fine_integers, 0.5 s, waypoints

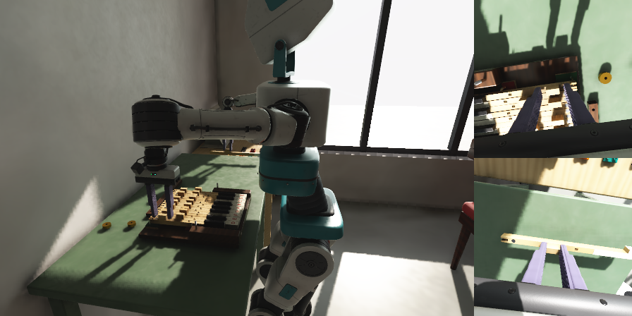R 380 -490 74, 0 20 -98, -100 -2 0, 25. L 437 199 66, 0 0 -100, 100 2 0, 44. Base. Camera 47 871 525, 19 -92 -34, -98 -20 -1
37976,-49021,7352,-21326,20962,2195,2490,43739,19917,6552,21946,22403,5,4387,0,0,0

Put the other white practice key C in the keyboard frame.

37912,-39027,12375,-21343,20955,2257,1490,46256,21859,9489,24362,19794,-19,4387,-10,1,-1
